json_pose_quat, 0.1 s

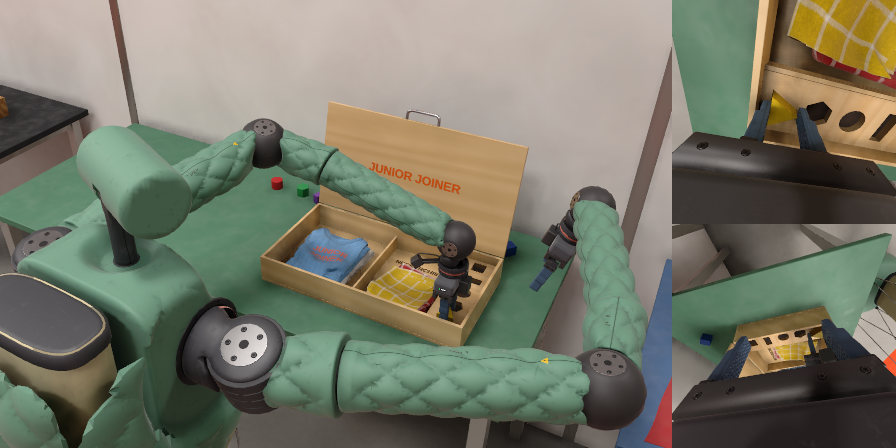R 751 -543 212, -1 34 -94, -100 -3 0, 100. L 665 -360 74, 0 0 -100, 100 5 0, 37. Base. Camera -533 -788 1172, 70 44 -56, 52 -85 0
{"right": {"position": [0.751, -0.543, 0.212], "rotation": [0.121, -0.709, 0.684, 0.123], "gripper": 0.100}, "left": {"position": [0.665, -0.360, 0.074], "rotation": [0.002, -0.691, -0.723, -0.001], "gripper": 0.037}, "base": [0.000, 0.000, 0.000]}

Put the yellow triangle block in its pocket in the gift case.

{"right": {"position": [0.752, -0.543, 0.212]}, "left": {"position": [0.666, -0.360, 0.073], "gripper": 0.052}}
